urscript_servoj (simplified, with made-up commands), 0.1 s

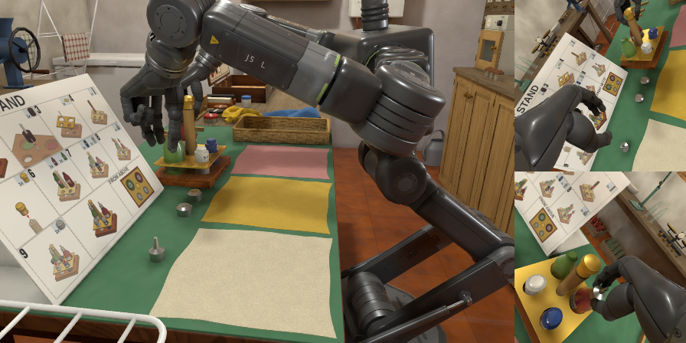R joints 117 21 -100 104 68 -67 74, 523 24 135, 3 2 -100, 96 29 4, 16, tips 14 29 124, 23 61 126, 5 61 125, -10 43 56, -22 42 51. L joints 94 73 -61 83 109 -85 -37, 500 419 193, 0 0 -100, -64 77 0, 36, tips 15 -21 124, 23 -72 126, 6 -72 125, -10 -40 66, -21 -39 60. Torso joints 192. Base. Camera 364 1066 385, -2 -93 -36, -100 3 0
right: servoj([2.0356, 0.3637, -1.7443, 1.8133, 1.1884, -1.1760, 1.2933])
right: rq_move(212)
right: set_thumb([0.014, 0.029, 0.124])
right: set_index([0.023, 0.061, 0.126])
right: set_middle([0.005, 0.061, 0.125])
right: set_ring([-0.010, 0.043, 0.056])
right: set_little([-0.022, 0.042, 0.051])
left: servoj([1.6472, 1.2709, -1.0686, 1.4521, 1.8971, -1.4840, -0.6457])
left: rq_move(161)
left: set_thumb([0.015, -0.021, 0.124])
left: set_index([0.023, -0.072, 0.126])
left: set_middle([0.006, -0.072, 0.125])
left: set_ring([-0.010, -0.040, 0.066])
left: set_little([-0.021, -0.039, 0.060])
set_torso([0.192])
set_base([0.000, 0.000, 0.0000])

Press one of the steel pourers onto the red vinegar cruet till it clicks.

right: servoj([2.0250, 0.3608, -1.7515, 1.8123, 1.1792, -1.1721, 1.2969])
right: rq_move(252)
right: set_thumb([0.017, 0.053, 0.116])
right: set_index([0.021, 0.045, 0.120])
right: set_middle([0.005, 0.051, 0.120])
right: set_little([-0.021, 0.041, 0.051])
left: servoj([1.6479, 1.2686, -1.0686, 1.4489, 1.8965, -1.4851, -0.6465])
left: set_little([-0.020, -0.039, 0.059])
